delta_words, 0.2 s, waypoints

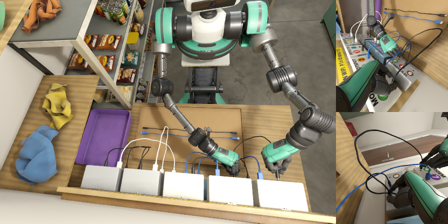R 169 824 77, 24 68 -69, 91 -40 -8, 1, tips 14 35 125, 16 57 126, 6 45 64, -10 42 57, -22 41 52. L 277 666 67, 20 72 -66, 91 -39 -15, 0, tips 15 -37 124, 16 -59 126, 6 -45 63, -10 -43 57, -22 -41 51. Base. Camera 1034, -13 90 41, 99 14 0

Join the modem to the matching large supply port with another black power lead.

R near 6 tipnear 1 cw 1 close 1t501508498i501491496m500500501r500500501l501500501 L right 1 down 1 near 6 tipnear 1 ccw 1 close 1t500494499i501508498m500501501r500501501l500500500 B500500500
